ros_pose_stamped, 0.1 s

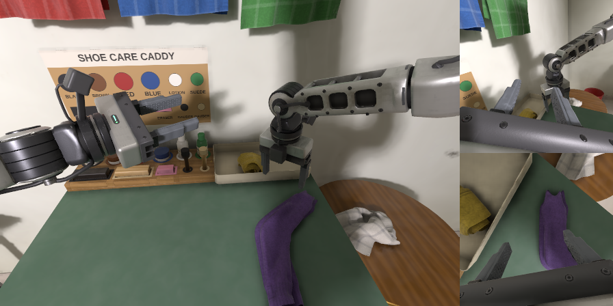R 532 -209 879, 1 -10 -99, -71 -70 6, 90. L 488 19 1095, 46 -89 0, -83 -43 -36, 52. Base. Head -8 36. Camera 127 -12 1265, 80 -11 -59, -14 -99 0
right_pose: {position: {x: 0.5320, y: -0.2088, z: 0.8794}, orientation: {x: 0.921, y: -0.387, z: 0.024, w: 0.045}}
right_gripper: {position: 0.0896}
left_pose: {position: {x: 0.4881, y: 0.0193, z: 1.0949}, orientation: {x: 0.528, y: -0.470, z: 0.662, w: 0.250}}
left_gripper: {position: 0.0524}
base: {forward: 0.0000, left: 0.0000, turn_left: 0.000}
head: {pan: -0.141, tilt: 0.629}

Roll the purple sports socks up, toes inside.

right_pose: {position: {x: 0.5101, y: -0.2225, z: 0.8585}, orientation: {x: 0.898, y: -0.439, z: 0.010, w: 0.022}}
left_pose: {position: {x: 0.4882, y: 0.0193, z: 1.0947}, orientation: {x: 0.451, y: -0.543, z: 0.692, w: 0.149}}
head: {pan: -0.142, tilt: 0.631}
